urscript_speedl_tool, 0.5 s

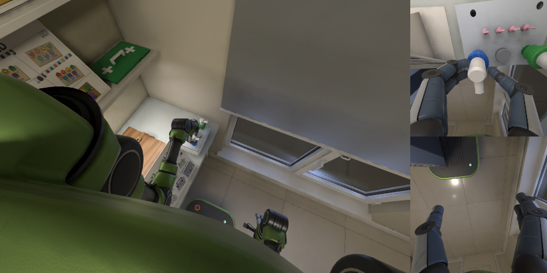R 250 922 -47, 5 99 10, 42 -11 90, 126, tips 0 -75 146, 12 74 147, -12 74 147. L -72 865 454, 1 100 -2, 55 1 84, 33, tips 0 25 145, 12 -25 146, -12 -25 146. Base. Head 25 62. Camera 1041, 0 88 47, 100 0 0

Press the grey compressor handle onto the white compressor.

speedl(in_tool([0.000, 0.000, 0.000, 0.00, 0.00, 0.00]), a=5) # right
rq_move(0) # right
set_thumb([0.000, 0.000, 0.000]) # right
set_index([0.000, 0.000, 0.000]) # right
set_middle([0.000, 0.000, 0.000]) # right
speedl(in_tool([0.013, 0.001, -0.117, 0.16, -0.06, 0.51]), a=5) # left
rq_move(185) # left
set_thumb([0.000, 0.002, 0.000]) # left
set_index([0.000, 0.000, 0.000]) # left
set_middle([0.000, -0.002, 0.000]) # left
set_base([0.000, 0.000, 0.000])
set_head([0.00, 0.00])
